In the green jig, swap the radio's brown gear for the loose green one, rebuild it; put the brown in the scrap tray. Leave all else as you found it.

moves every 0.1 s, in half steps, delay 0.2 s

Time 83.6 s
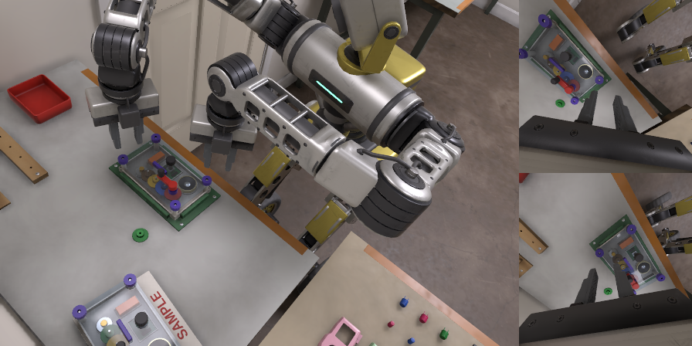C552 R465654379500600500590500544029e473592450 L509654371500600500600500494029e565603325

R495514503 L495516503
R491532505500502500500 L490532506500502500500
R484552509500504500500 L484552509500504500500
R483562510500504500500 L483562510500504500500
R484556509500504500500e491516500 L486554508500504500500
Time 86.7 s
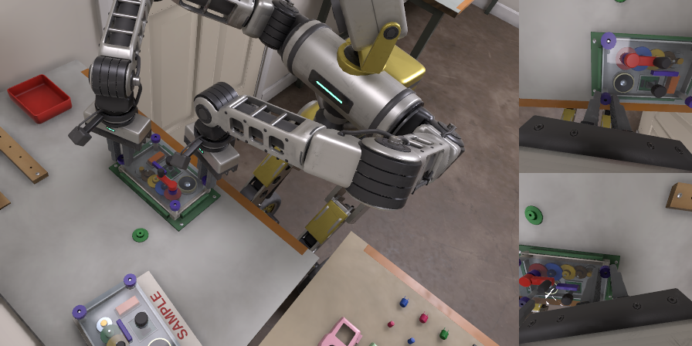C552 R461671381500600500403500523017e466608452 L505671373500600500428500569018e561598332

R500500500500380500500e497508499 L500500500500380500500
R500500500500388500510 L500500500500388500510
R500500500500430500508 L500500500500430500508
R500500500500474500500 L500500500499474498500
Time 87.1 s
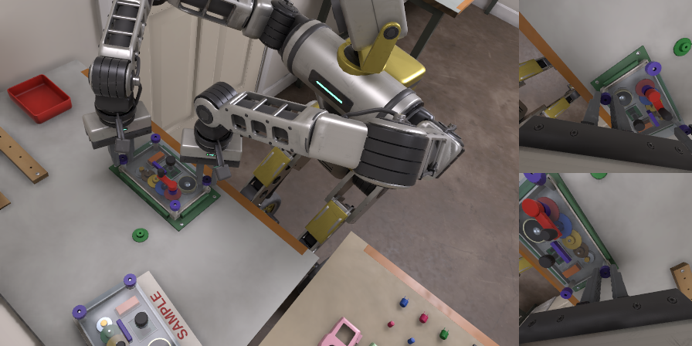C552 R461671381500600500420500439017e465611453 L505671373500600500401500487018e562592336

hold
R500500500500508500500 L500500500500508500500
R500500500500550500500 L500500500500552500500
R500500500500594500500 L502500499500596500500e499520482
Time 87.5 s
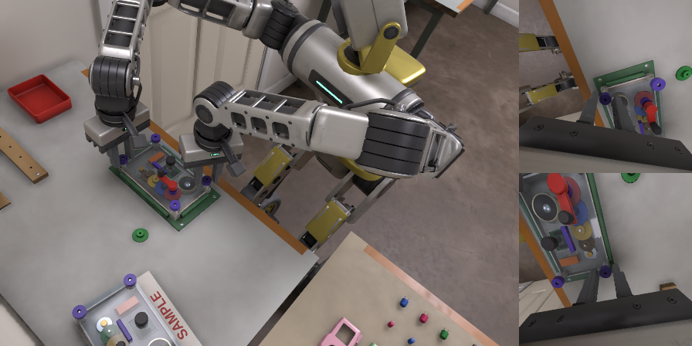C552 R461671381500600500435500424025e465612453 L505671373500600500406500467026e562590338

R500500500500616500500 L500500500500616500500
R500500500500620500500e505484497 L500500500500620500500
R500500500500620500500 L499500498500620500500
R500498500500620500500 L500500500500620500500
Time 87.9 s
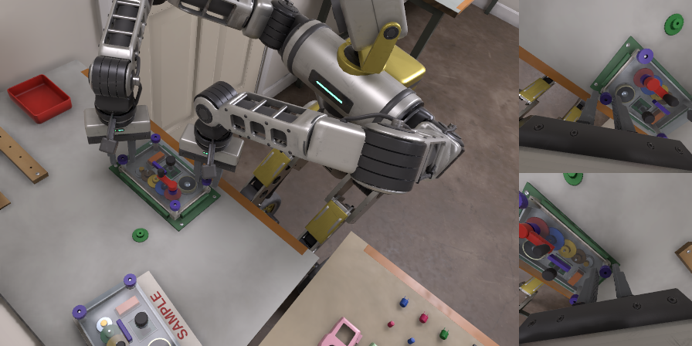C552 R461671381500600500401500483025e465610453 L505671373500600500406500535026e561593335

R500500500500620500500 L500500500500620500500
R500500500500620500500e505482497 L500500500500620500500
R500500500500620500500 L500502500500620500500
R500500500500620500500 L500500500500620500500
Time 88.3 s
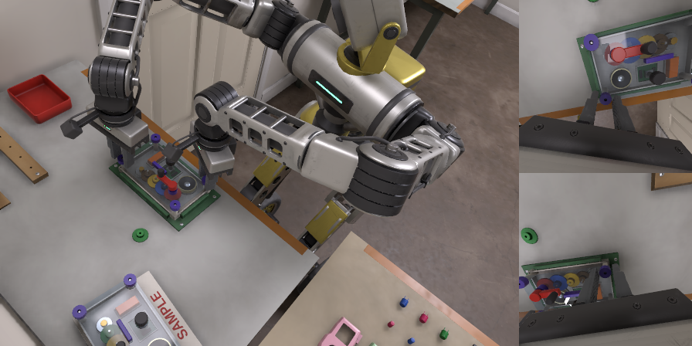C552 R461671381500600500425500566025e466608452 L505671373500600500468500595026e561600331

R500502500500620500500 L500500500502620499500
R502500499500622500500e509480495 L500500500500620500500e499518494
R500500500500622500500 L500500500500620500500
R500498500500620500500 L500500500500620500500
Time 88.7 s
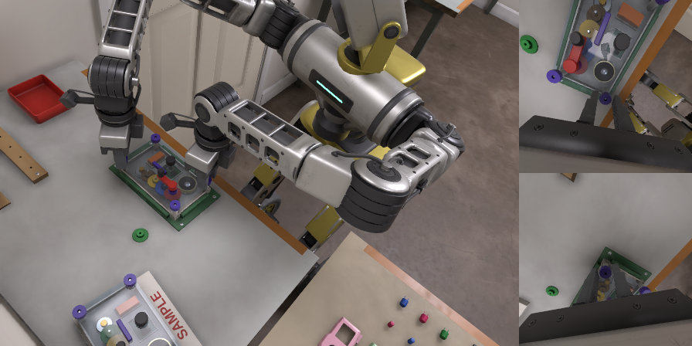C552 R461671381500600500504500600025e467604452 L505671373500600500554500584026e560606328

R500500500500620500500 L500500500500620500500
R500500500500612500475 L500500500500612500474
R500500500500570500500 L500500500500570500500
R500500500500526500500 L500500500500526500500
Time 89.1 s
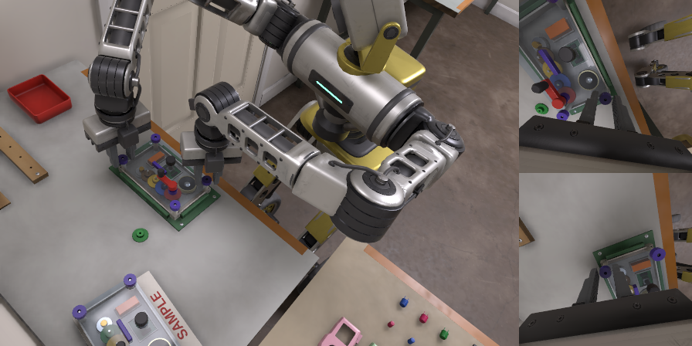C552 R461671381500600500581500559024e469600451 L505671373500600500599500511023e560610327

hold
R500500500500492500500 L500500500500492500500
R500500500500450500500 L500500500500450500500e500486504
R500500500500404500500 L500500500500404500500
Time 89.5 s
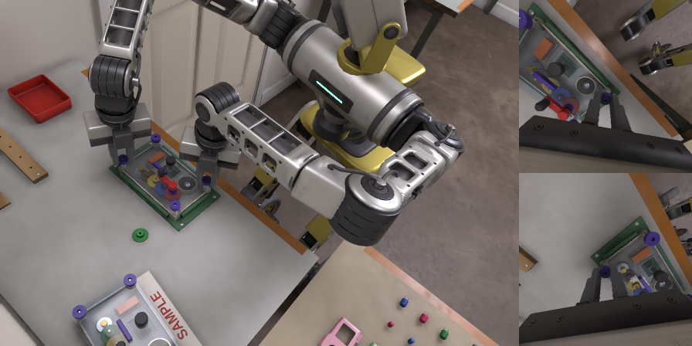C552 R461671381500600500591500542018e470599451 L505671373500600500600500491017e559612326

R500500500500384500500 L500500500500384500500
R500500500500380500500e495512503 L500500500500380500500
R500500500500380500500 L500500500500380500500
R500500500500380500500 L500500500500380500500e503474510
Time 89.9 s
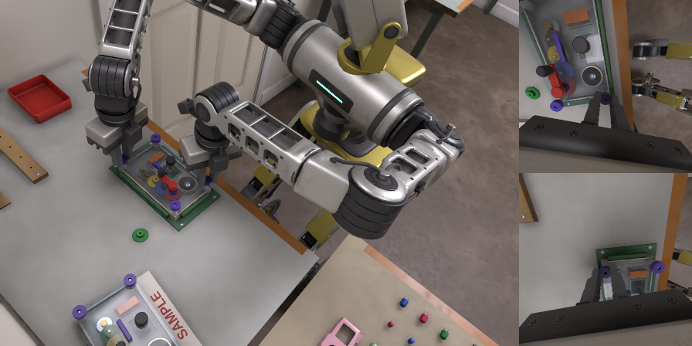C552 R461671381500600500544500590018e468602451 L505671373500600500583500556017e560609327

R500500500500380500500 L500500500500380500500
R500500500500380500500 L500500500500380500500
R500500500500380500500 L500500500500380500500
R500500500500380500500 L500500500500380500500
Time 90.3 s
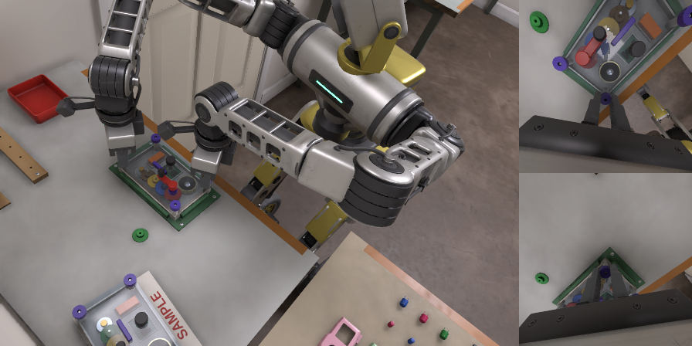C552 R461671381500600500458500591018e467605452 L505671373500600500508500600017e560604329

R500500500500380500500e498508501 L500500500500380500500e504470516
R500500500500380500500 L500500500500380500500
R500500500500378500500 L500500500500378500500
R500500500500378500500 L500500500500380500500
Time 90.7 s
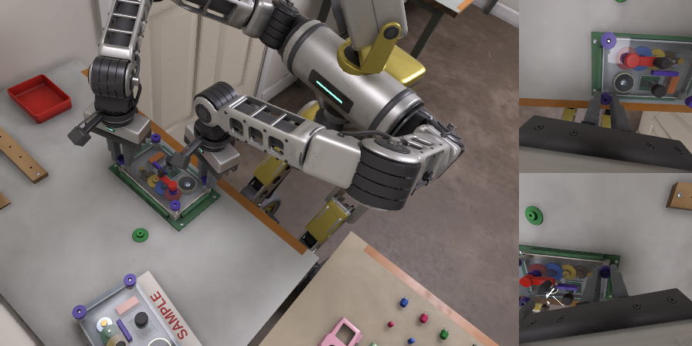C552 R461671381500600500403500524018e466608452 L505671373500600500428500569017e561598332

R500500500500380500500e497508504 L500500500500380500500
R500500500500388500510 L500500500500388500510
R498500501500430500508 L500500500500430500508
R498500501500474500500 L500500500500474500500
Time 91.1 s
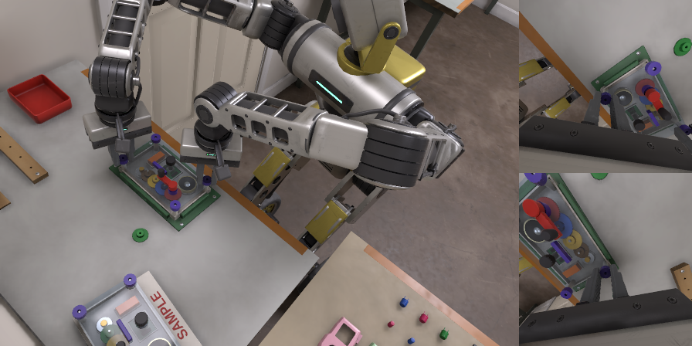C552 R461671381500600500421500439018e465611453 L505671373500600501401500487023e562592336

R500500500
R502500499500508500500 L500500500500508500500
R502500499500550500500 L500500500500550500500
R500500500500594500500 L500500500500596500500
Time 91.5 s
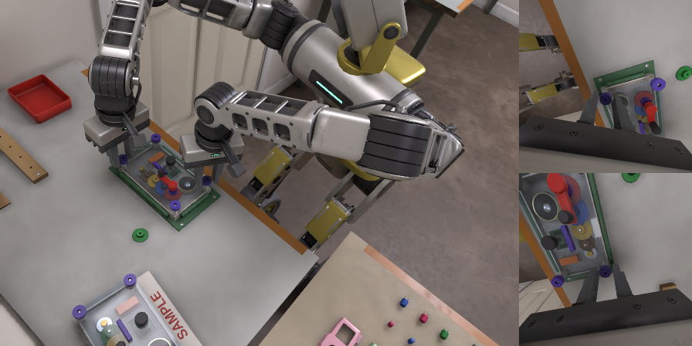C552 R461671381500600500435500424026e465612453 L505671373500600500406500467025e562590338

R500500500500616500500e504484500 L500500500500616500500
R500500500500620500500 L500500500500620500500
R500500500500620500500 L500500500500620500500
R499500498500622500500 L499500498500620500500e497524486
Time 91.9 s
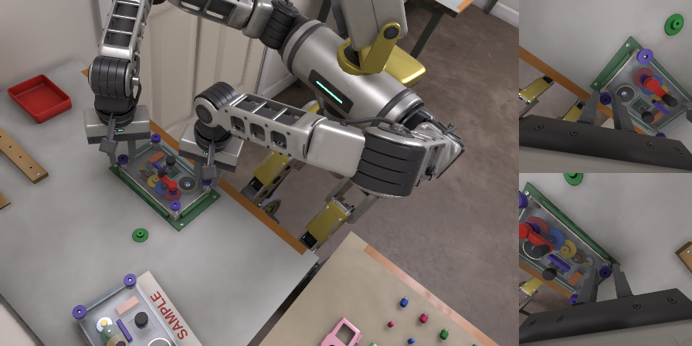C552 R461671381500600500402500483026e465610453 L505671373500600501406500534025e561594334

R500500500500622500500 L500500500500620500500
R501500502500620500500 L500500500501620502500
R500500500500620500500e507482496 L500502500500620500500
R499500498500620500500 L500500500500620500500
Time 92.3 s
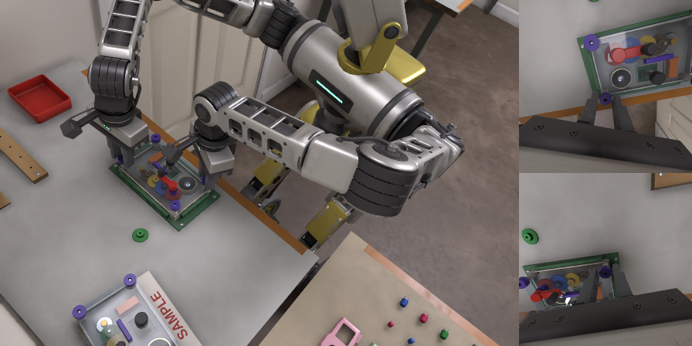C552 R461671381500600500425500566026e466608452 L505671373501600500468500595025e561600331

R500498500500620500500 L498500501500620500500
R500500500500620500500 L500500500500620500500e498518492
R500500500500620500500 L500500500500620500500
R500500500500620500500 L500500500501620502500
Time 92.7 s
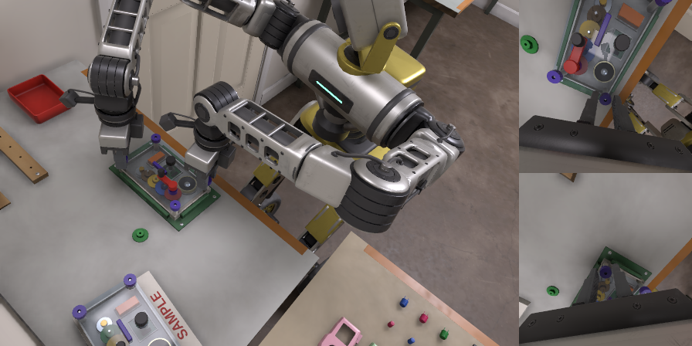C552 R461671381500600500505500600026e467604452 L505671373500600500554500584025e560606328

R501500502502620499500e510478494 L500502500500620500500
R500500500502612499474 L500500500500612500475
R500500500500570500500 L500500500500572500500
R500500500500526500500
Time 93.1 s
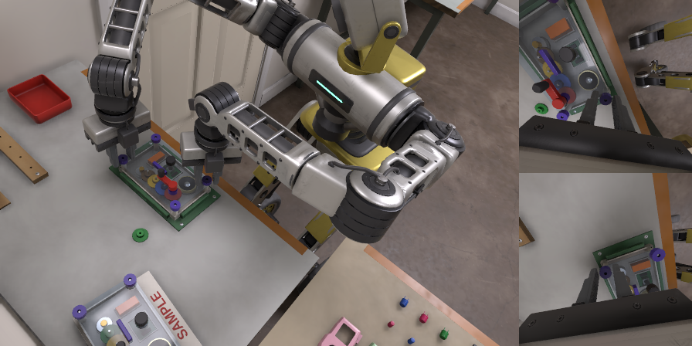C552 R461671381500600500580500559021e469600451 L505671373500600500599500512025e559610326

hold
hold
hold
R500500500500450500500 L500500500500450500500
R500500500500400500500 L500500500500402500500e501482506
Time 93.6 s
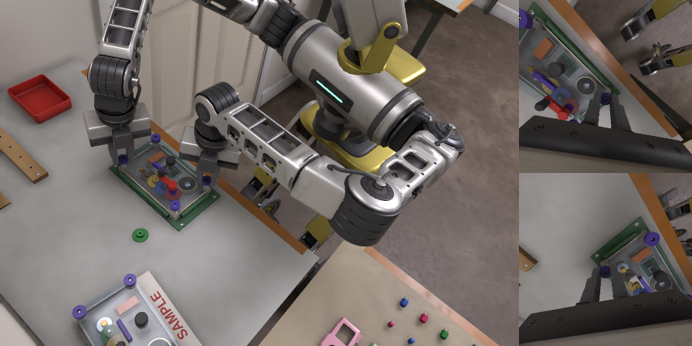C552 R461671381500600500591500541018e470599450 L505671373500600500600500490017e559612326

R500500500500382500500 L500500500500382500500
R500500500500380500500 L500500500500380500500
R500500500500380500500 L500500500500380500500e502476508
R500500500500380500500 L500500500500380500500
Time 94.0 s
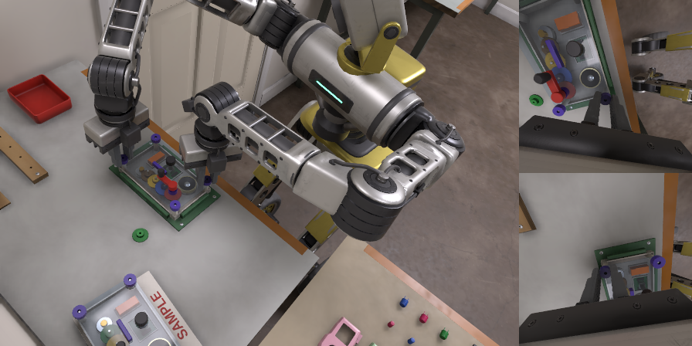C552 R461671381500600500554500584018e468602451 L505671373500600500589500546017e560609327

R500500500500380500500e497510502 L500500500500380500500
R500500500500380500500 L500500500500380500500
R500500500500380500500 L500500500500380500500
R500500500500380500500 L500500500500380500500e503470514
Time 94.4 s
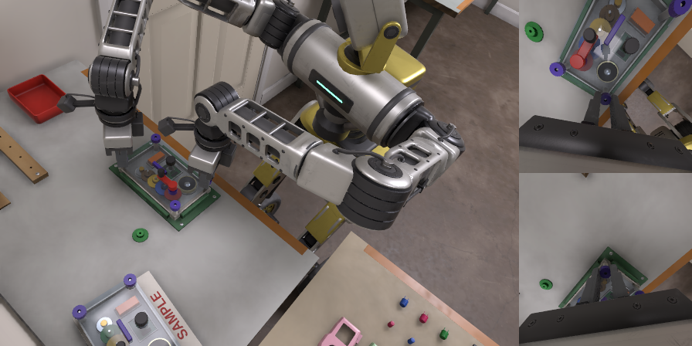C552 R461671381500600500468500595018e467605452 L505671373500600500520500598017e560604329

R500500500500380500500 L500500500500378500500
R500500500500380500500 L500500500500378500500
R500500500500378500500e497508504 L500500500500380500500
R500500500500378500500 L500500500500380500500
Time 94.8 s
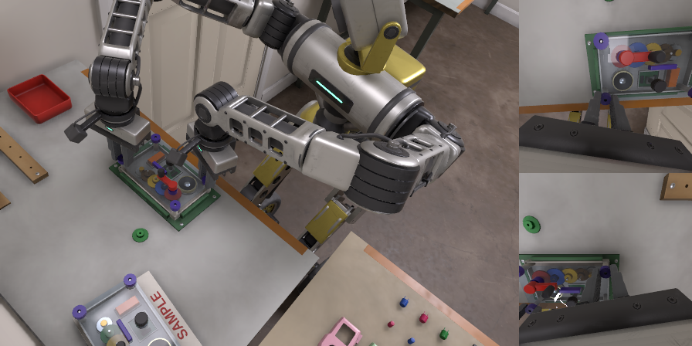C552 R461671381500600500406500534018e466609452 L505671373500600500435500576017e561598331

R500500500500380500500 L500500500500380500500
R500500500500388500510 L500500500500388500510
R500500500500430500507 L500500500500430500508
R500500500500474500500 L500500500500474500500
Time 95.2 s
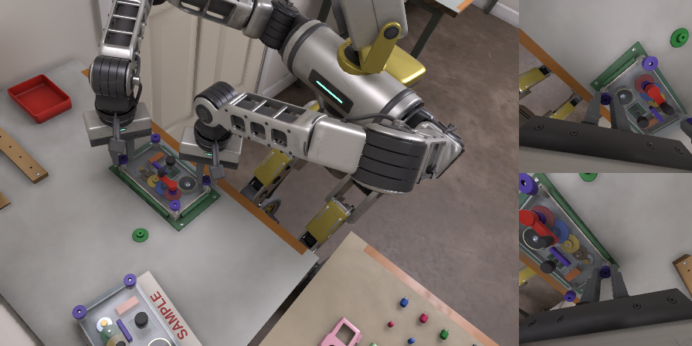C552 R461671381500600500415500448018e465611453 L505671373500600500400500497017e562593335

hold
R500500500500508500500 L500500500500508500500
R500500500500550500500 L500500500500550500500
R500500500500594500500e505486497 L500500500500596500500e498520485
